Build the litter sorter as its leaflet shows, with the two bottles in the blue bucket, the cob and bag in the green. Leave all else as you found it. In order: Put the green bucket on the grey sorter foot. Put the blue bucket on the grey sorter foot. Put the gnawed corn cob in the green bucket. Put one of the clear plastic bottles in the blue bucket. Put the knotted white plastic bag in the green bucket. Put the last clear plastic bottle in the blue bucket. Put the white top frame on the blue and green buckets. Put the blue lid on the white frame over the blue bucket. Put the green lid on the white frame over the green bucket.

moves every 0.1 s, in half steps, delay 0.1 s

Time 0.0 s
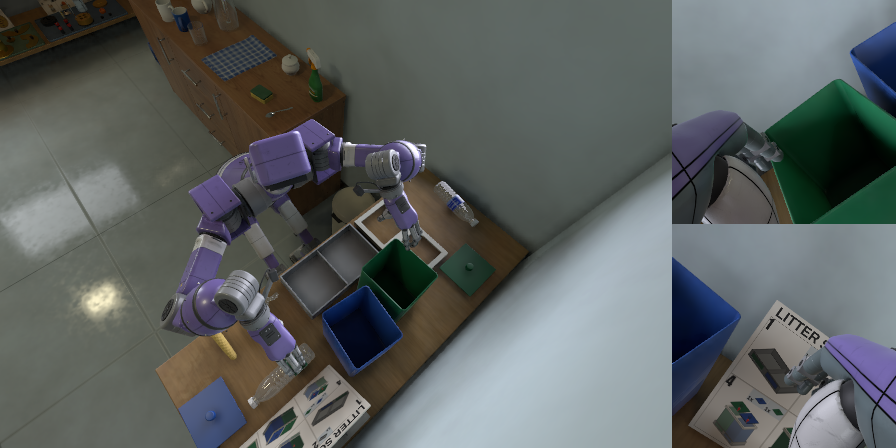C562 R474714277500600500566500425096t515488623i521606624m504606625r487607622e406720295 L547713354500600500434500575096t515512623i521394624m504394625r487393622e564710422

hold
R500496500 L500496500
R499488502e496486503 L500490500e497492501
R499478502e494474503 L499478502e497480501
R499470502e493466505 L499470502e496470503
R500464500e494460506 L500462500e495464502
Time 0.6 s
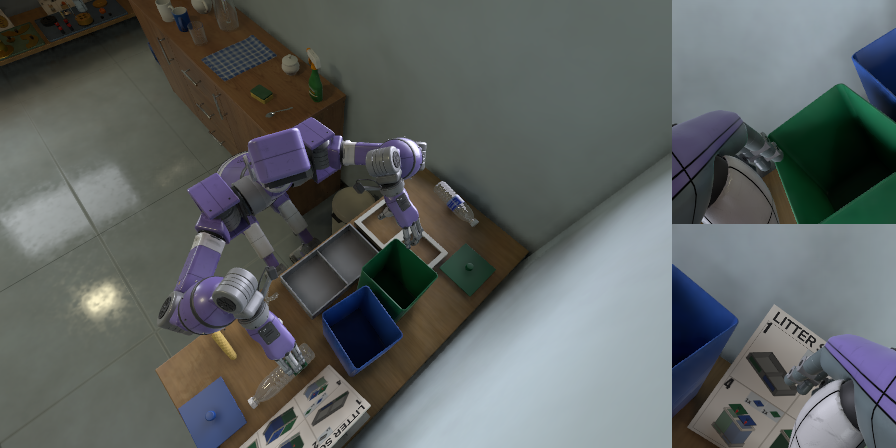C562 R474711277500600500566500425096t515488623i521606624m504606625r487607622e406717295 L547709355500600500434500575096t515512623i521394624m504394625r487393622e564708422

R500454500e494452506 L498454499498500499500e495456502
R500448500498500499500e497448505 L498448499e495452502
R500442500e499444506 L500444500e492450498
R500448500e500450504 L502450501e494456499
R500456500e500456504 L499456502e496460500
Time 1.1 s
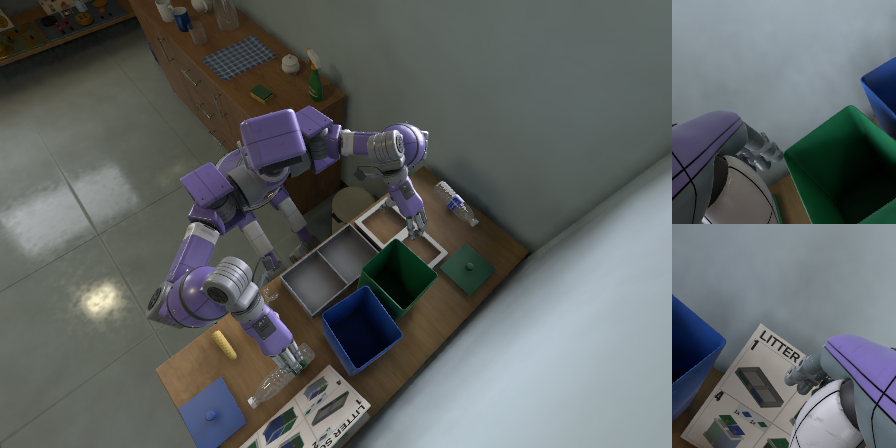C562 R474697277500600499566499425096t515488623i521606624m504606625r487607622e405703297 L546695355500600499434501575096t515512623i521394624m504394625r487393622e562696422

R500454500e497452505 L500454500e494458499
R500460500e497458505 L500460500e496462500
R500460500e497458505 L500460500e496462500
R500456500e497454505 L500456500e495458502
R500456500e494454506 L499456502e495458502
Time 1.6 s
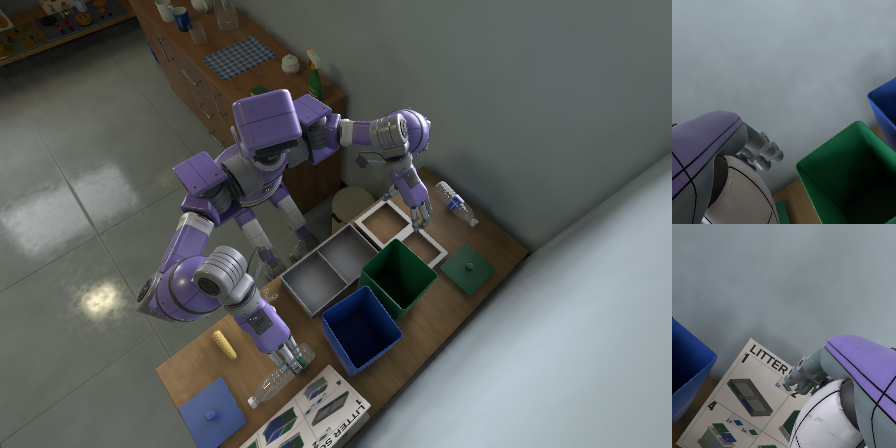C562 R474685277500600499566499425096t515488623i521606624m504606625r487607622e405691298 L546684355500600499434501575096t515512623i521394624m504394625r487393622e561685422

R499456502e494454506 L499454502e495458502
R499454502e494452508 L500454500e495458502
R500448500e495446509 L500450500498500499500e492454502
R498450499e494446508 L499450502e491456504
R497458501498500499500e494454508 L499456502e492460502
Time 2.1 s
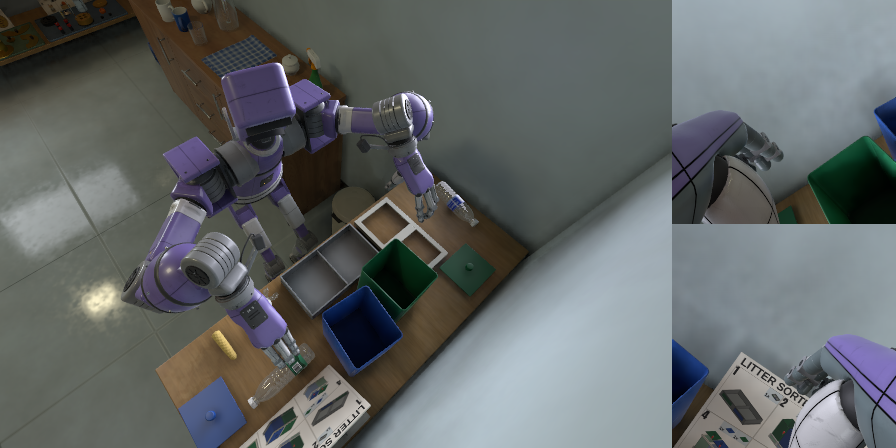C562 R474672277500600499566499425096t515488623i521606624m504606625r487607622e404678300 L546671355501600499434502575096t515512623i521394624m504394625r487393622e559674423

R499464502e494462508 L500466500e492466502
R500460500e494454511 L498460499e491460504
R500452500e493444512 L500454500e488454505
R500458500e493450512 L500460500e488460505
R500464500e493456512 L499464502e488464505
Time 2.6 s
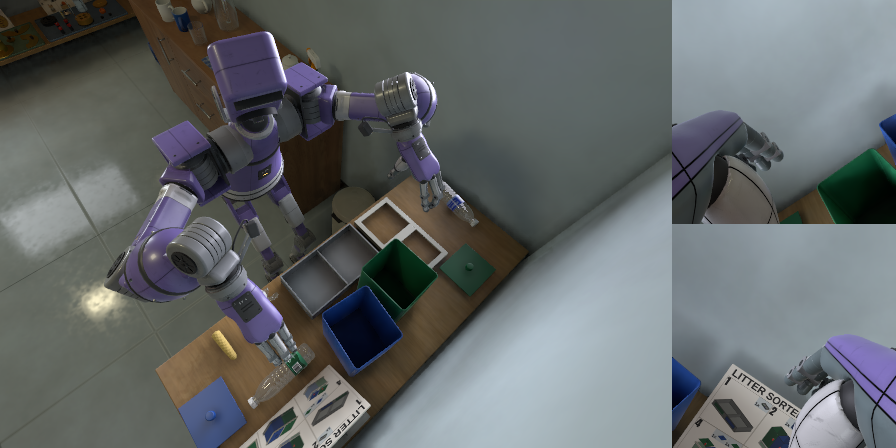C562 R473661277501600499566498425096t515488623i521606624m504606625r487607622e402665302 L546660355501600499434502575096t515512623i521394624m504394625r487393622e557662424

R500466500e492456514 L500464500e487464507
R500470500e493458517 L501470498e485468508
R503474499502500501500e490456519 L501476498e483470511
R504488497e492466516 L504486497502500501500e485480508
R505502496502500501500e495484509 L505500496e489498499
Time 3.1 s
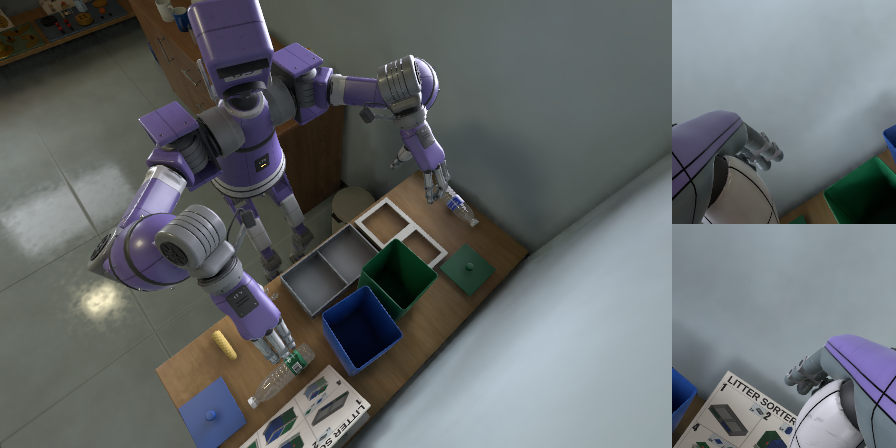C562 R474653277500600499566499425096t515488623i521606624m504606625r487607622e400653306 L546652355501600499434501575096t515512623i521394624m504394625r487393622e553653426

R503508495e499500502 L503506495502500501500e497508494
hold
L499496502
hold
hold
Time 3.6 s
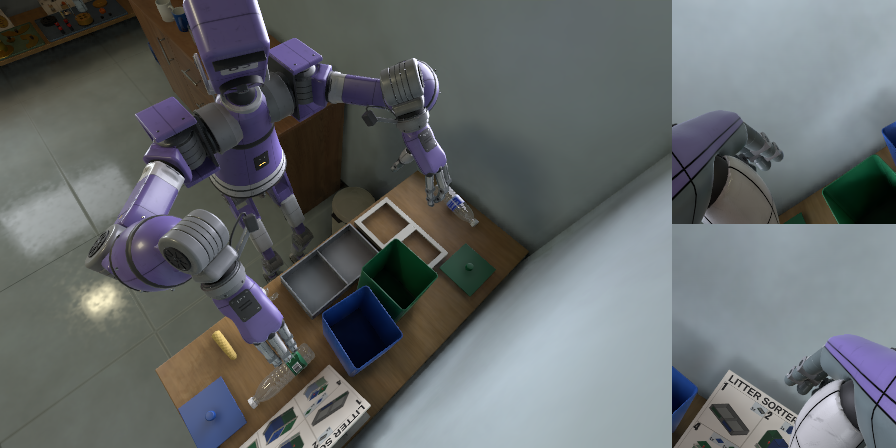C562 R474654276500600500566500425096t515488623i521606624m504606625r487607622e400651307 L547653354500600500434500575096t515512623i521394624m504394625r487393622e552654425

B499499503
B494497514
B488494528
B482491543
B478489555
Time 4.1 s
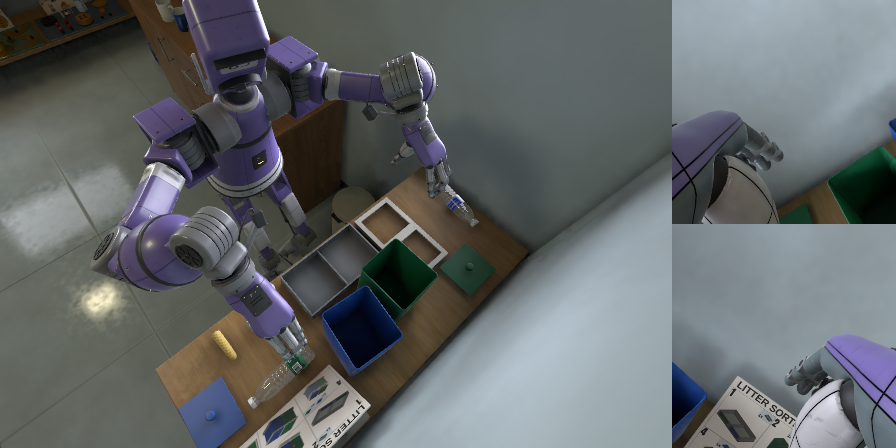C562 R479654280500600500570500429096t515488623i521606624m504606625r487607622e402651307 L547653362500600500430500571096t515512623i521394624m504394625r487393622e549654431

B474486565
B472485570
B471484572
B471484572
B473485567
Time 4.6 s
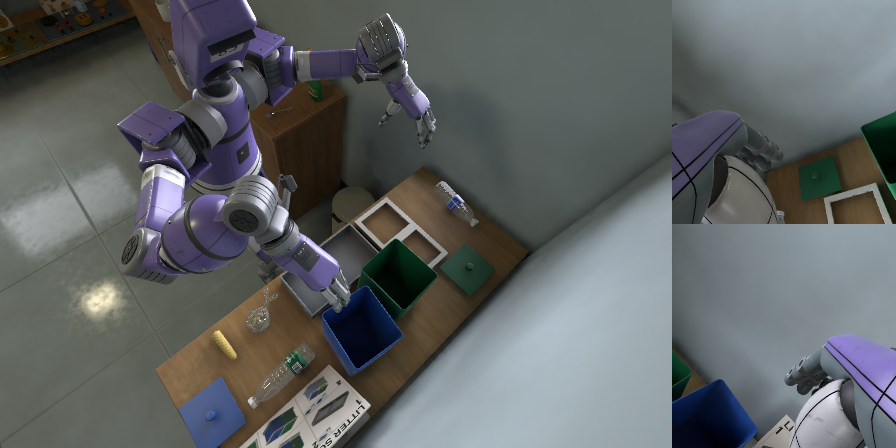C562 R497654300500600500586500449096t515488623i521606624m504606625r487607622e415651307 L542652396500600500414500552096t515512623i521394624m504394625r487393622e529654462

B475487561
B479489551
B485492538
B491495523
B495498511
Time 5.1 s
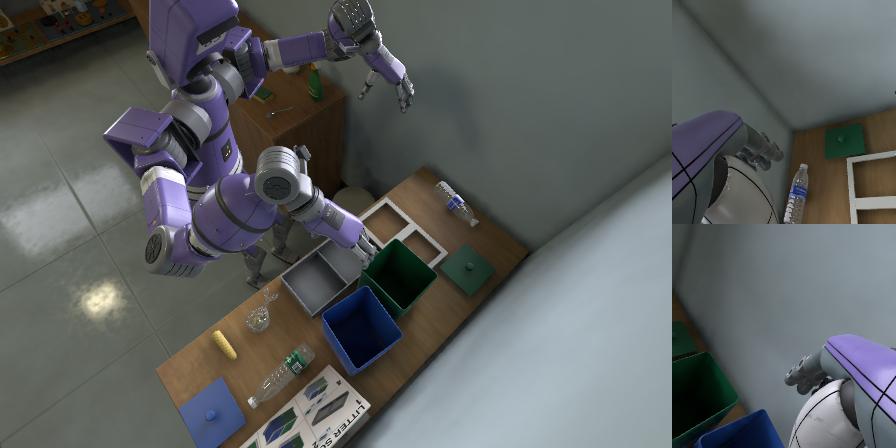C562 R506653317500600500594500466096t515488623i521606624m504606625r487607622e426651309 L533652420500600500406500534096t515512623i521394624m504394625r487393622e505654484

B490499509
B476498519
B460496531
B449495540
B445494543
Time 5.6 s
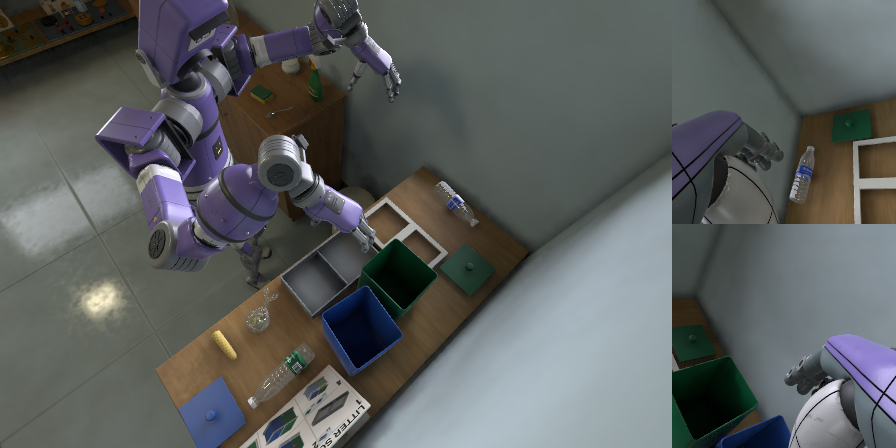C562 R504654327499600500596501473096t515488623i521606624m504606625r487607622e425651312 L522653432500600500404500527096t515512623i521394624m504394625r487393622e491653493

B451494539
B461495531
B477498519
B492499507
hold
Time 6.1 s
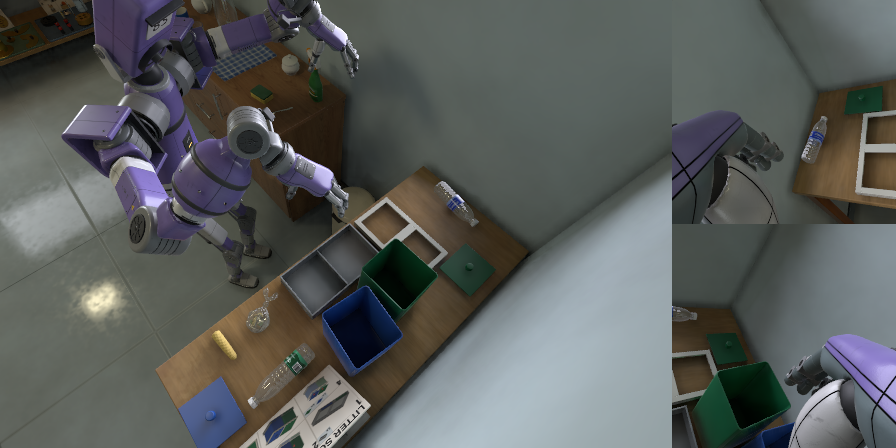C562 R492653343500600500599500484096t515488623i521606624m504606625r487607622e416651320 L498652450501600500401501516096t515512623i521394624m504394625r487393622e459654508

hold
hold
hold
hold
hold
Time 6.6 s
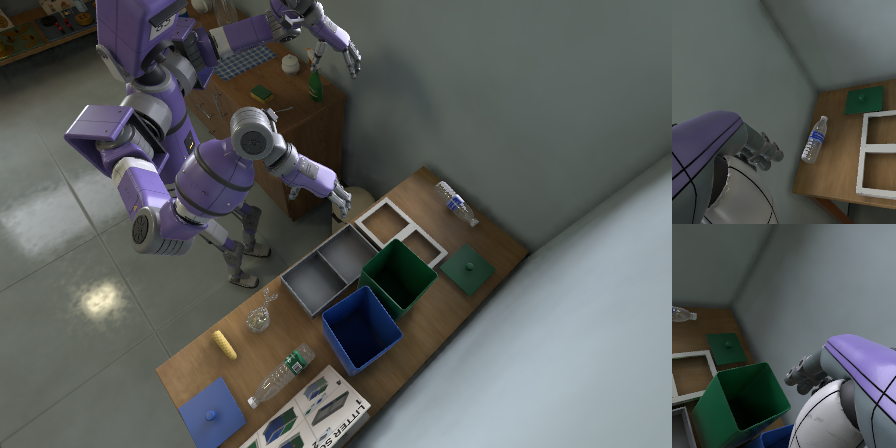C562 R493653343500600500599500484096t515488623i521606624m504606625r487607622e416651320 L500652449500600500401500516096t515512623i521394624m504394625r487393622e460653507

hold
hold
hold
R518526500499506497500t500504501i500496501m500496500r500496500
R540556501498514495500t500510501i500490501m500490500r500490500 L500500500
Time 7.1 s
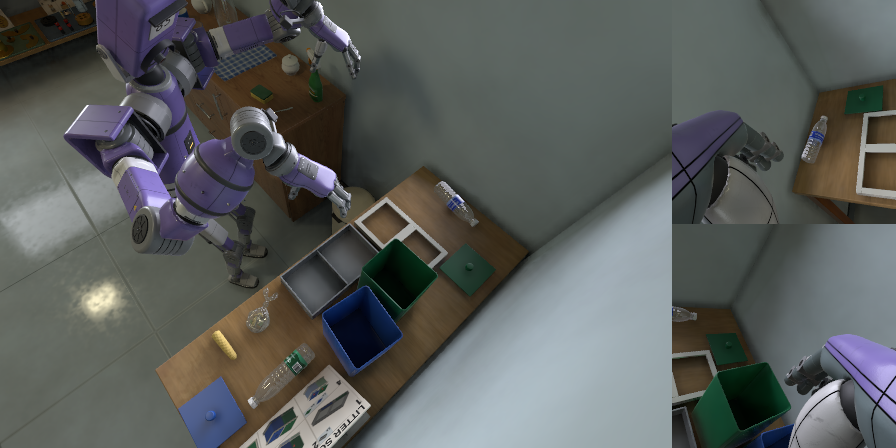C562 R494654343501600500599499483096t515488623i521605624m504606625r487606622e416651320 L500652449500600500401500516096t515512623i521394624m504394625r487393622e459653507

R554578501498518492500t500511501i500488501m500488500r500488500
R560584502497520489500t500513500i500488500m500488500r500488500
R560588502494522490500t500512500i500489500m500488500r500488500
R561588501494522490500t500512500i500489500m500488500r500488500
R563590502494522490500t500513500i500489500m500488500r500488500
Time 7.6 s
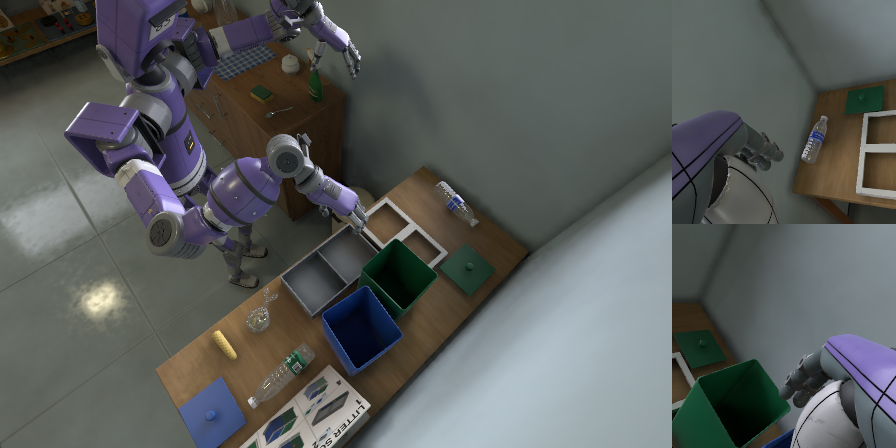C562 R508675343507600496594492466065t515507624i521586626m504587625r488587622e420659322 L500652449500600500401500516096t515512623i521394624m504394625r487393622e459653507

R563590502494522490500t500511500i500489500m500488500r500488500
R563590502494522490500t500509500i500495500m500495500r500495500
R563588502494522490500t500502500i500495500m500495500r500495500
R562588503493522492500t500502500m500497500
R562588503493522492500t500502499i500496499m500498499
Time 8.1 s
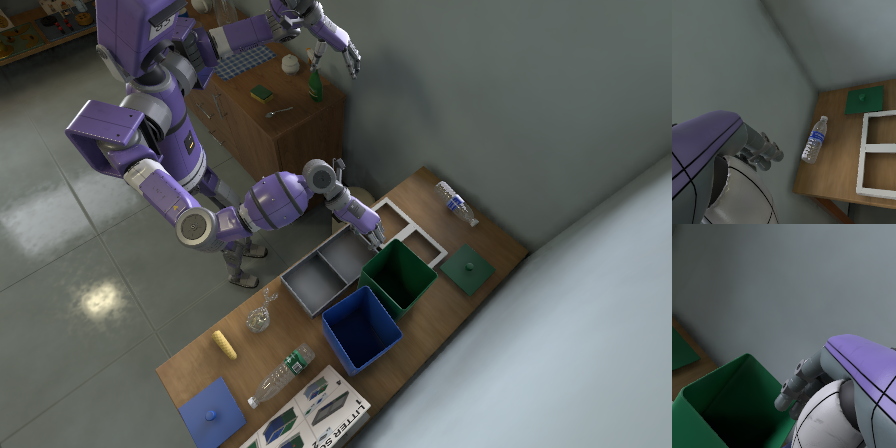C562 R525699344514598489584483449039t515520625i521574626m504574625r488574622e428669330 L500652449500600500401500516096t515512623i521394624m504394625r487393622e459653507

R557580503493520492500t501511498i500493499m500497499
R546568502493516492500t500501500i500499500m500499500e534516552
R527536501t500505500i500497500m500498500e520502531
R510510498497504496500t499496501i500503501m500501501e508498511
Ri500503500
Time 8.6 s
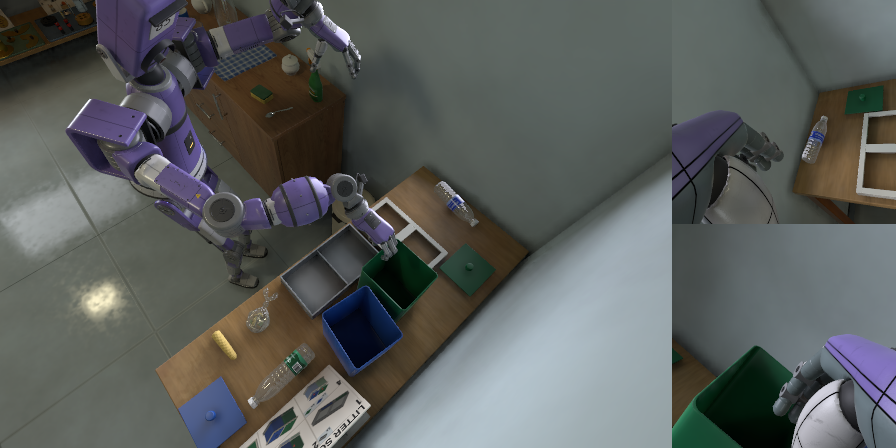C562 R537715344517597482576476439029t515526624i521569625m504571625r488573622e437675344 L500652449500600500401500516096t515512623i521394624m504394625r487393622e459653507

R498500499m500501500
Rt500498500
R500500500
R500506500
R502528501e501502503
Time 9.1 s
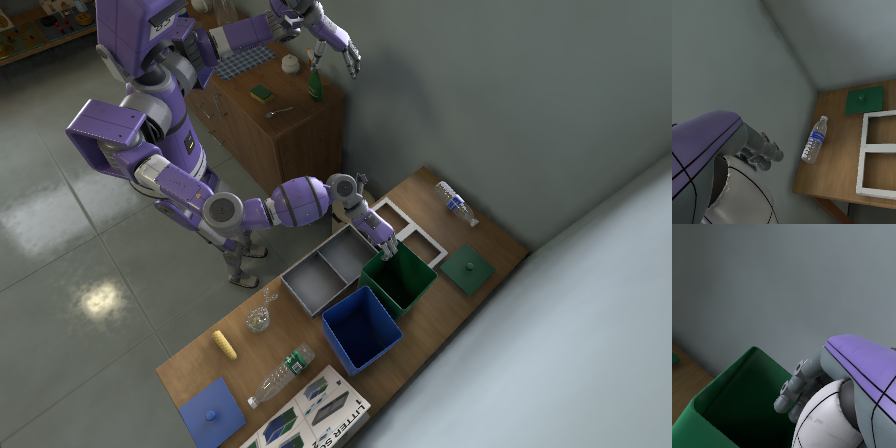C562 R537715344517597482575475439035t515522624i521572625m504572625r488573622e438675344 L500652449500600500401500516096t515512623i521394624m504394625r487393622e459653507

R500552500e502508505
R500566500
R500572500t500503500i500498500m500498500r500497500
R500572500t500505500i500496500m500496500r500495500
R500566500502500501500i500496500m500496500r500495500e506516514
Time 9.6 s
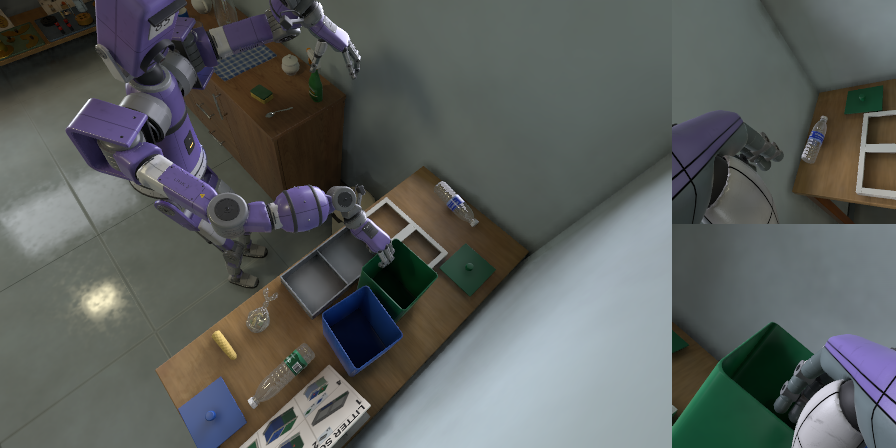C562 R537731344517597482575475439033t515523624i521571625m504571625r488571622e438679346 L500652449500600500401500516096t515512623i521394624m504394625r487393622e459653507

R500554500t500504500i500496500m500496500r500496500e507506513
R500540500t500502500i500499500m500499500e503508511
R499522502t501512497i500494499m500497499
Rt500501500i500499500m500500501r500499500
Rt501508498i500495499m500497500
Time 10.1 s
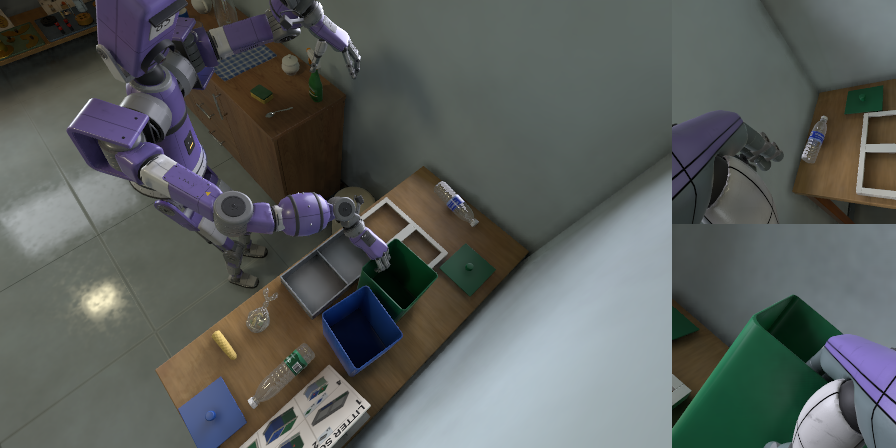C562 R537741344517597483575476439017t516533623i521564625m504566625r488566622e439682349 L500652449500600500401500516096t515512623i521394624m504394625r487393622e459653507

Rt499496502i500500501m500499501r500498500
Rt500500501i500497501m500495500r500495500
Rt499500501i500497501m500495500r500495500
Rt500504500i500494500m500494500r500495500
Rt500504500i500494500m500495500r500495500
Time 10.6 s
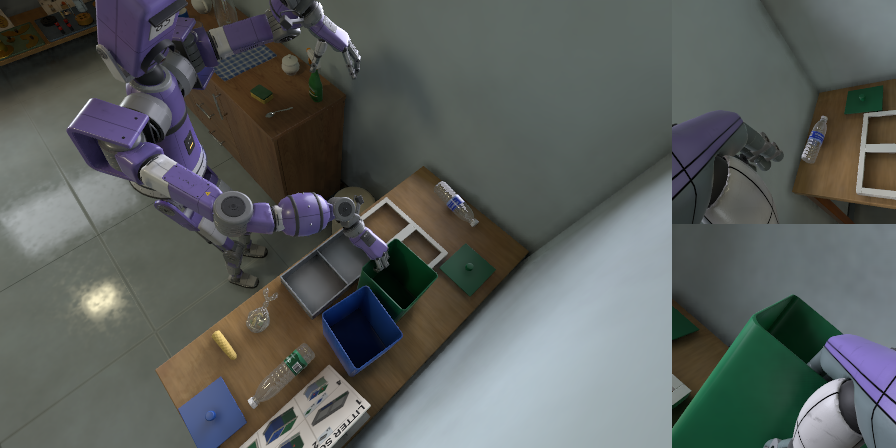C562 R537741344517597483575476439013t515533624i521561626m504561625r488561622e439682349 L500652449500600500401500516096t515512623i521394624m504394625r487393622e459653507

Rt500504500i500494500m500495500r500495500
Rt500504500i500493500m500494500r500495500
Rt500504500m500494500r500494500
Rt500502499m500499499r500494500
Rt501514495i499491496m500498498r500495500
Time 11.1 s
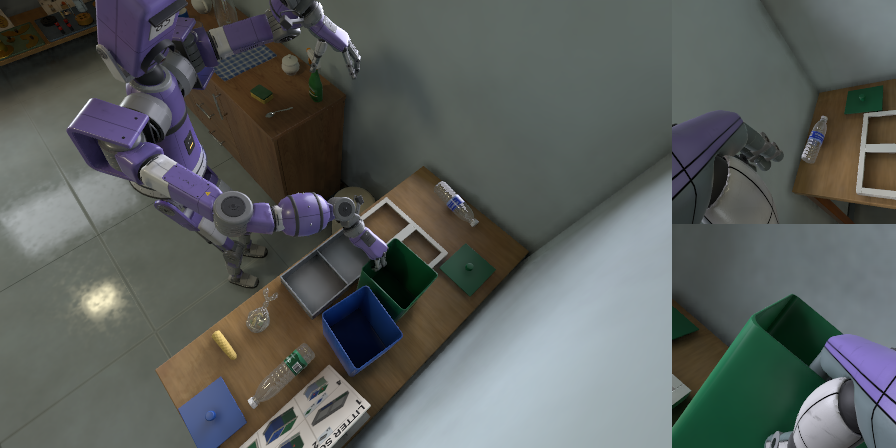C562 R537741344516597483575476439001t515537625i521553627m504552626r488552622e439682349 L500652449500600500401500516096t515512623i521394624m504394625r487393622e459653507

Rt503526489i499485493m500495497
Rt504532484i498482491m500493496r501495497
Rt504530485i498482491r501493497
R500494500t503530485i496481491m501493496
R500470500i497480491r501494497
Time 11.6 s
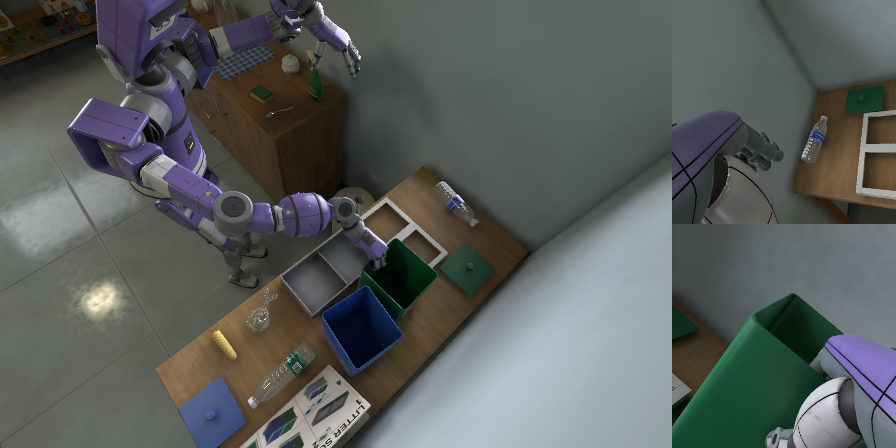C562 R537742344516597483575476439000t516540624i521552626m503551624r487549622e439682349 L500652449500600500401500516096t515512623i521394624m504394625r487393622e459653507

R499440502r502494497
R494416511
R486408522499500502500
R474416540500502504500m500494497r500496498
R461428556500502504500
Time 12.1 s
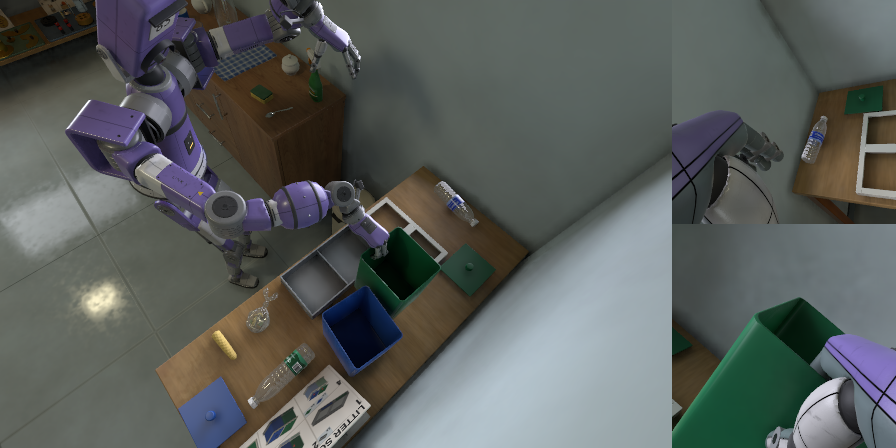C562 R535723347516597483575477438000t516540624i521552626m504551624r488548622e438674344 L500652449500600500401500516096t515512623i521394624m504394625r487393622e459653507

R452446569501502503500
R448458576501502503500
R444476584500502504500
R443488585500502504500
R443504585502502505500
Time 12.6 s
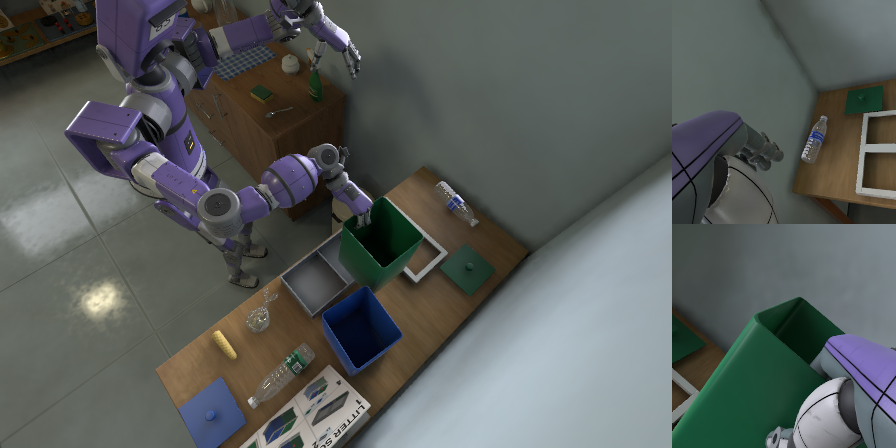C562 R521712366512598483575480437000t516540624i520552626m503551624r487548622e437668341 L500652449500600500401500516096t515512623i521394624m504394625r487393622e459653507

R445518582e513504523
R455536567501500503500e513502523
R468544547501500503500
R485532524t502530485i499480490r502495498
R495512509
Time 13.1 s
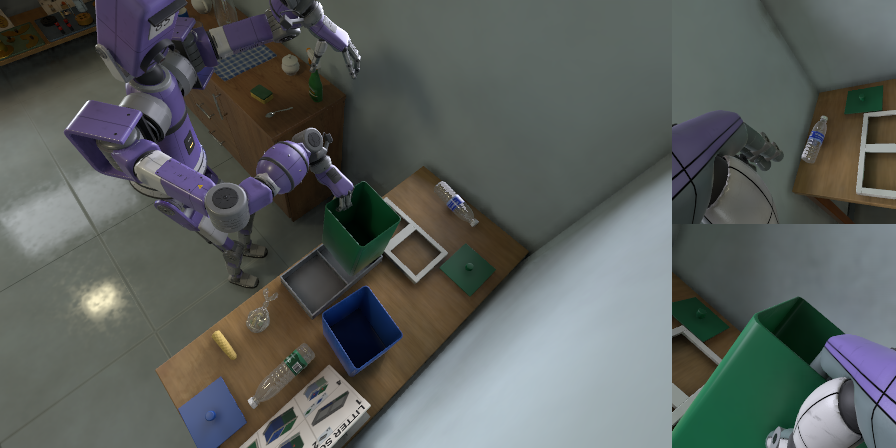C562 R509720383509598485575483436000t516539624i520552626m503551624r487548622e439669346 L500652449500600500401500516096t515512623i521394624m504394625r487393622e459653507

hold
hold
R490504490499496502500
R483510482500490504500
R484518483
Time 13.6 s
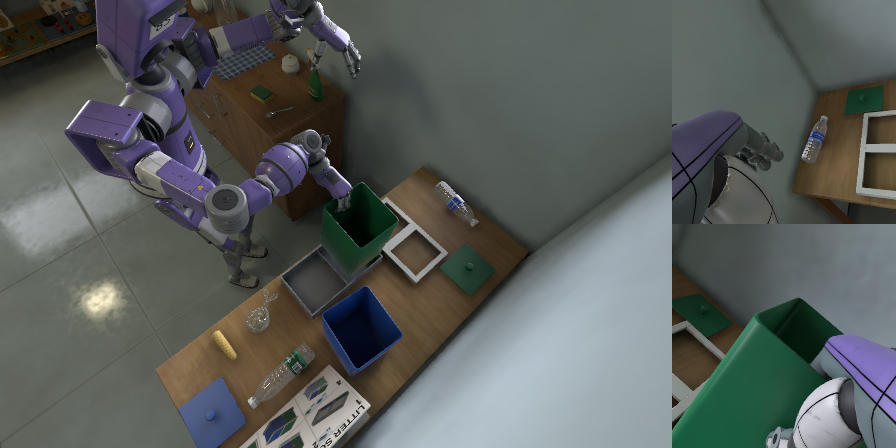C562 R508721382508599485577484438000t515539624i520552626m503551624r488548622e439670345 L500652449500600500401500516096t515512623i521394624m504394625r487393622e459653507

R490522490
R497524496
R507520499
R513512500
R516506500
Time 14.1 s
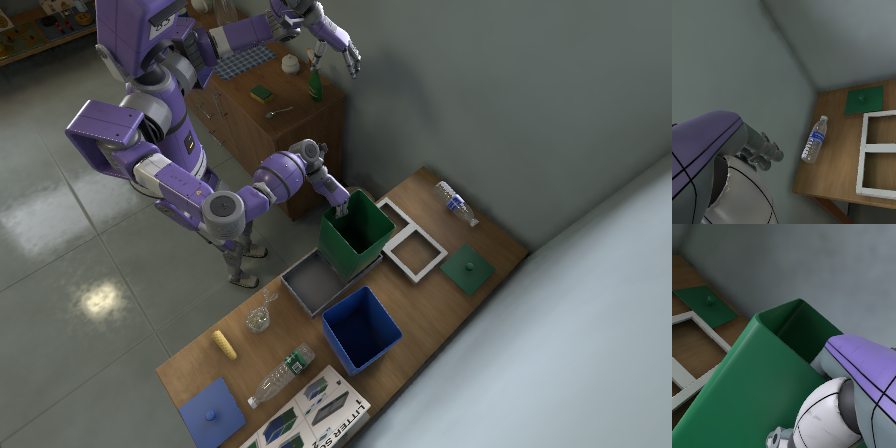C562 R507727380507599486578486439000t515540624i520552626m503551624r488548622e437673342 L500652449500600500401500516096t515512623i521394624m504394625r487393622e459653507

R509506500497500496500
R500510504498500495500
R495506504498500495500
hold
R500498500
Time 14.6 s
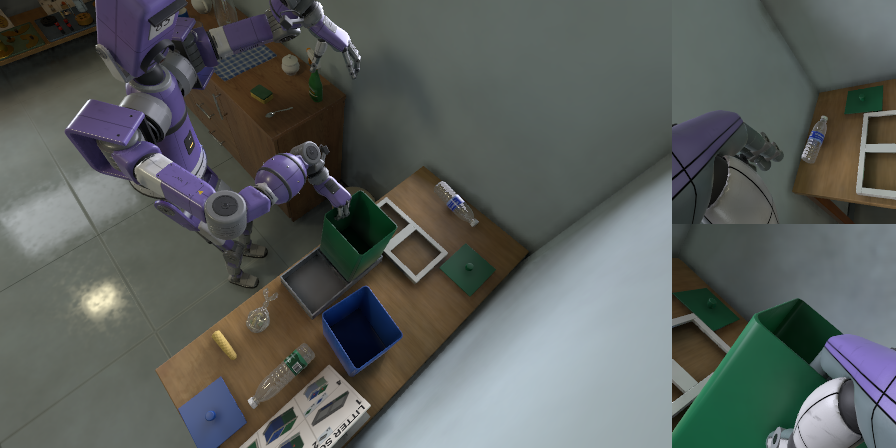C562 R508729381510598485578483439000t515539624i520552626m503551624r488548622e437674344 L500652449500600500401500516096t515512623i521394624m504394625r487393622e459653507

Rt501529486
R500500500
R499502502499500497500
R496506503498498495500
R495510502
R495510502498500495500
R495508502497500494500
